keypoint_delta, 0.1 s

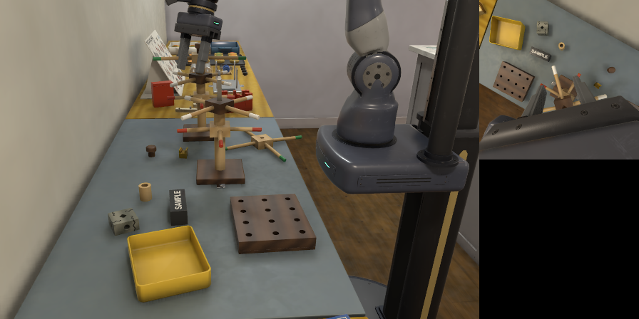R -116 208 1025, -20 95 -24, -76 0 65, 53. Base. Camera 1323, 0 40 91, 100 -1 0

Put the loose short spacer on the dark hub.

R462528466508504510507504510 B500500500
